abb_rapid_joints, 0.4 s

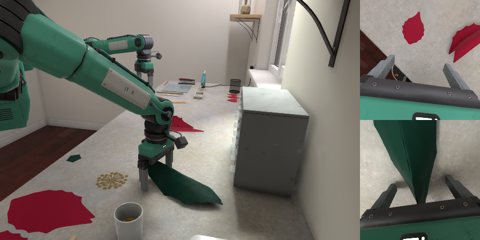R joints -10 115 -19 111 106 -55 78, 425 -565 19, 1 0 -100, -91 -42 -1, 110. L joints 96 8 -84 73 94 -98 66, 640 -41 167, 0 0 -100, 0 -100 0, 110. Torso joints 619. Camera 141 -1092 422, 53 77 -35, 83 -55 3
T_ROB_R: MoveAbsJ [-9.7,114.9,-19.1,110.6,106.2,-54.8,78.3], vmax, fine, tool0;
T_ROB_R: g_MoveTo 109.7;
T_ROB_L: MoveAbsJ [96.0,8.1,-84.0,73.2,93.7,-98.3,65.7], vmax, fine, tool0;
T_ROB_L: g_MoveTo 110.0;
Set_torso [619.3];

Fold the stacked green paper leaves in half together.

T_ROB_R: MoveAbsJ [-8.9,114.0,-17.7,105.3,108.9,-58.5,73.1], vmax, fine, tool0;
T_ROB_R: g_MoveTo 110.0;
T_ROB_L: MoveAbsJ [96.0,8.2,-84.0,73.2,93.7,-98.3,65.7], vmax, fine, tool0;
